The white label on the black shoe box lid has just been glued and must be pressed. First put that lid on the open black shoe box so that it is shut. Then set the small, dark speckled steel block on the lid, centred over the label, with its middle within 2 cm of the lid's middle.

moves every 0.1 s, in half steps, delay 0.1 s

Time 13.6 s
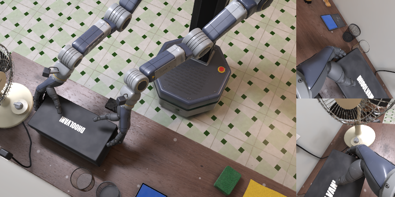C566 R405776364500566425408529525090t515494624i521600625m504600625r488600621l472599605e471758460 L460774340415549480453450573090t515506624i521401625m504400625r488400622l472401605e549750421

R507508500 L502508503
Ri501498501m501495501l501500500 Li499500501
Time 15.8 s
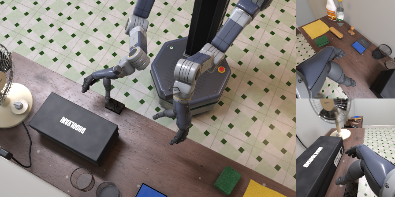C566 R451781381466571438412499547090t515494624i521599626m504599625r488600622l472598606e488784467 L518758337442580485443473577090t515506624i521401626m504401626r488400622l472401605e563764414

R573552509e524520513 L576482498501504478500
R554546507500500500500 L563484499501504486500
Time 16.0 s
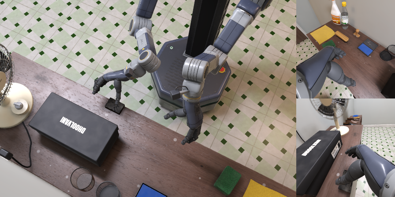C566 R461787381466571438412499547090t515494624i521599626m504599625r488600622l472598606e493788469 L527756336450585486442478578090t515506624i521401626m504401626r488400622l472401605e565764411

R531536505 L544488499500502493500e521500485
R514524503 L526494501e517502490
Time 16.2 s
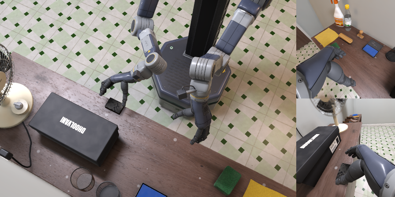C566 R466792382466571438412499547090t515494624i521599626m504599625r488600622l472598606e494789470 L534754336453588487442481579090t515506624i521401626m504401626r488400622l472401605e568763409

R504512502 L513498502
R501502502 L504498502
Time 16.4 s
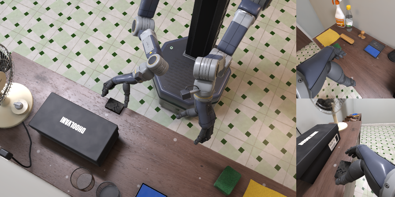C566 R467794382466571438412499547090t515494624i521599626m504599625r488600622l472598606e495790471 L536754336454588487442481579090t515506624i521401626m504401626r488400622l472401605e570764408

hold
hold
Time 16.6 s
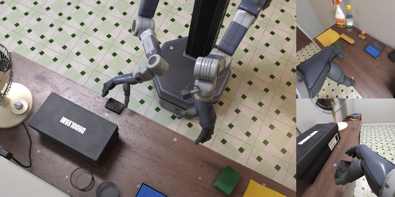C566 R467795382466571438412499547090t515494624i521599626m504599625r488600622l472598606e496790471 L536754336454588487442481579090t515506624i521401626m504401626r488400622l472401605e570764408

hold
hold
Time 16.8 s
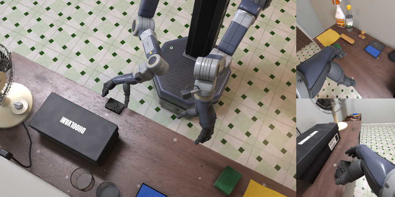C566 R467795382466571438412499547090t515494624i521599626m504599625r488600622l472598606e496790471 L536754336454588487442481579090t515506624i521401626m504401626r488400622l472401605e570764408

R502498499
hold
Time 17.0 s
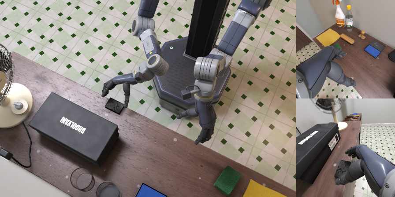C566 R467794382466571438412499547090t515494624i521599626m504599625r488600622l472598606e496790471 L536754336454588487442481579090t515506624i521401626m504401626r488400622l472401605e570764408

R501498502
hold
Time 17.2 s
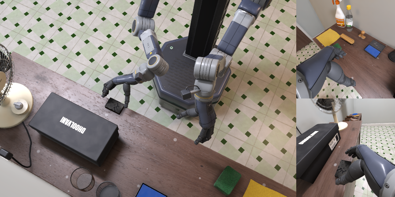C566 R467794382466571438412499547090t515494624i521599626m504599625r488600622l472598606e496790471 L536754336454588487442481579090t515506624i521401626m504401626r488400622l472401605e570764408

hold
hold
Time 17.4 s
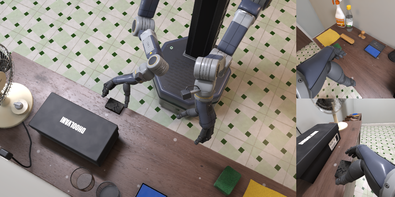C566 R467794382466571438412499547090t515494624i521599626m504599625r488600622l472598606e496790471 L536754336454588487442481579090t515506624i521401626m504401626r488400622l472401605e570764408

Rt500499500i499501500m500494500r500499500
Rt500497500i497503499m500474494r500482499l500493503
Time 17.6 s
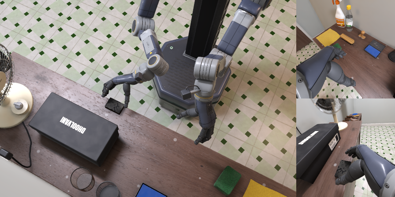C566 R467794382466571438412499547090t515494624i521599626m504599625r488600622l472598606e496790471 L536754336454588487442481579090t515506624i521401626m504401626r488400622l472401605e570764408

Rt500495499i496505498m501452473r501452483l503468502
Rt500495499i495505498m502453457r502444458l507443482
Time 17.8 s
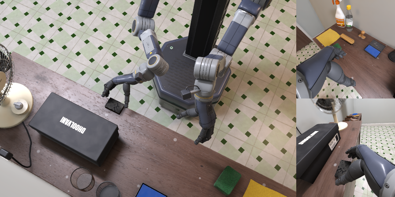C566 R467794382466571438412499547085t515492624i519601625m504582622r488589621l472594607e496790471 L536754336454588487442481579090t515506624i521401626m504401626r488400622l472401605e570764408

Rm501472461r502463450l506450456
Rm500491475r501488464l503475453
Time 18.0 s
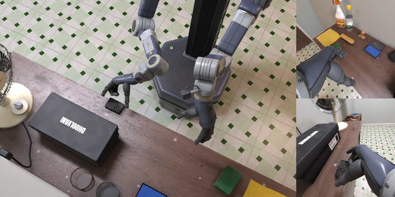C566 R467794382466571438412499547072t515489623i516605624m505548592r489545594l477551600e496790471 L536754336454588487442481579090t515506624i521401626m504401626r488400622l472401605e570764408

Rm501498490r501498484l500498473
Rm501500495r500499495l500501493
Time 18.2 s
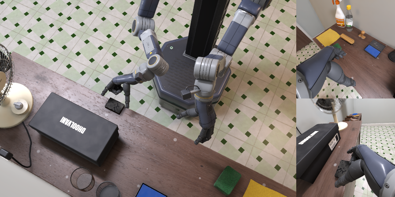C566 R467794382466571438412499547071t515488623i515606624m505544578r490541570l479538565e496790471 L536754336454588487442481579090t515506624i521401626m504401626r488400622l472401605e570764408

Rt500507501i500493502r500499497l500500497
R500506500t500511503i500487504m500500498r500500497
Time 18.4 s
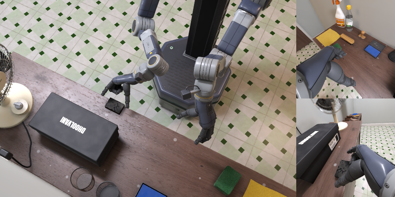C566 R467794382466571438412499547071t515488623i515605624m506544575r490540568l478539562e496790471 L536754336454588487442481579090t515506624i521401626m504401626r488400622l472401605e570764408

R498516497t500506501i500494501m500500499r500500499
R497530495t500509502i500490502r500500499l501500498
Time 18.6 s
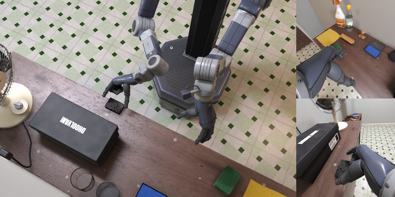C566 R467796381466571438412499547060t515495625i515597626m506544574r490540566l478539560e496790471 L536754336454588487442481579090t515506624i521401626m504401626r488400622l472401605e570764408

R496540493t500519502i501480502m500500497r500500497l501500497
R498536497t501534500i502468499
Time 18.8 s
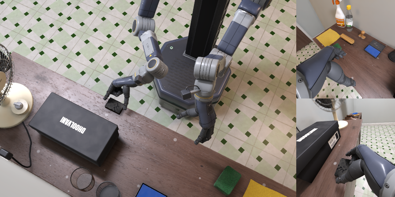C566 R466799381466571438412499547053t515499626i515590628m506544574r490540566l479539559e496791471 L536754336454588487442481579090t515506624i521401626m504401626r488400622l472401605e570764408

R500524500t502539496i503466494m500500497r500500497l501500497
R501524502t501529498i501475496m500500497r500500497l501501497
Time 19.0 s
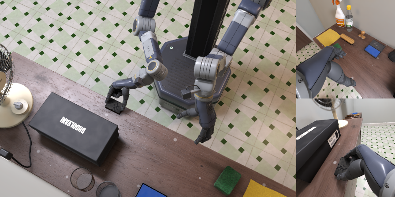C566 R466801380465570437412499547035t517511627i517578629m506544571r490540563l479539557e496791472 L536754336454588487442481579090t515506624i521401626m504401626r488400622l472401605e570764408

Rt498520497m500500497
Rt498521497i500478496m500500497r500500497l500500498
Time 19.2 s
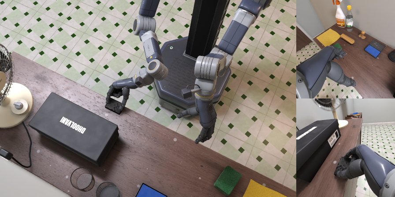C566 R466801380465569437412499547032t519515627i518579628m506544570r490540562l479539556e497791472 L536754336454588487442481579090t515506624i521401626m504401626r488400622l472401605e570764408

Rt498522497i500477496m500500497r500501497l500500498
Rt498524497i500475496m500500497l500500498
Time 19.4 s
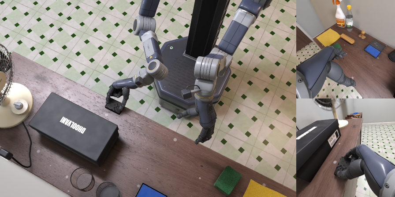C566 R466801380465569437412499547032t520515627i518579628m506544568r490540560l479539554e497792473 L536754336454588487442481579090t515506624i521401626m504401626r488400622l472401605e570764408

hold
Rt498526496i500473495m500500497r500501498l500501499
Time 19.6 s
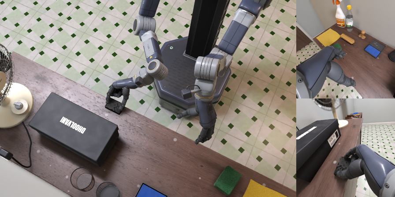C566 R466801380465569437412499547032t520515627i518579628m506544566r490541559l479540553e496792473 L536754336454588487442481579090t515506624i521401626m504401626r488400622l472401605e570764408

R497518499t498527495i500472494m500501498l500501499
R497502499t498528495i500471494m500501498l500501499
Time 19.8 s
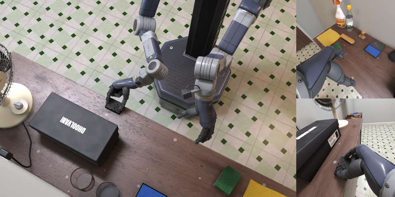C566 R466801380465569437412499547031t520515627i518579628m506544564r490541558l478540553e497792473 L536754336454588487442481579090t515506624i521401626m504401626r488400622l472401605e570764408

R497486499r500501499
R500482500t498518498i500481498m500500501r500500501l500500501
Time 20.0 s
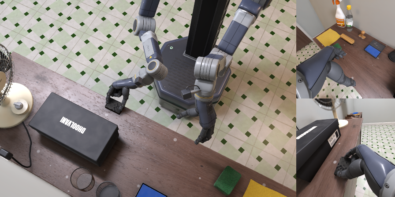C566 R466801380466570438412499547032t518515627i517579628m506545563r490541557l478541552e496791472 L536754336454588487442481579090t515506624i521401626m504401626r488400622l472401605e570764408

Rt498496500i499503500m500500506r500499504
R503488505t499480498i499519498m500497509r500499508l501498506
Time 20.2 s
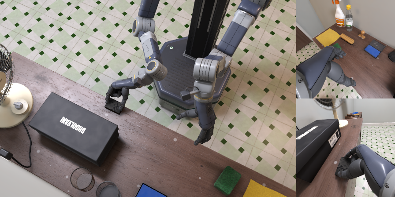C566 R466800380466571438412499547032t516515627i517579628m506545564r490541557l478541552e496791471 L536755335454588488442481579090t515506624i521401626m504401626r488400622l472401605e570764408

Rt500476497i499523497m500498508l500499504
R499498503t499481497i499519497m500500506r500500504
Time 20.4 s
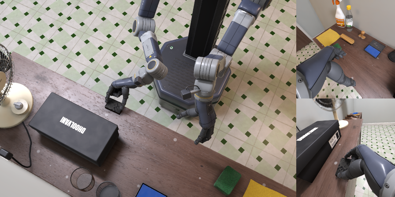C566 R466799380466571438412499547046t516505627i516590628m506543570r490540562l479539555e496791471 L536754336454588487442481579090t515506624i521401626m504401626r488400622l472401605e570764408

Rr500500502l500500502
Ri500501500l501499502
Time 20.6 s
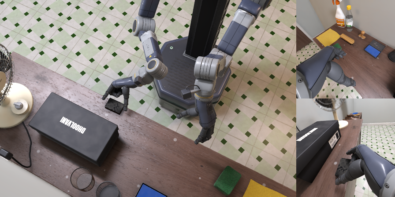C566 R466799380466571438412499547064t515493625i515601625m506543573r490540565l478540557e496791471 L536754336454588487442481579090t515506624i521401626m504401626r488400622l472401605e570764408

Rl501499502
hold
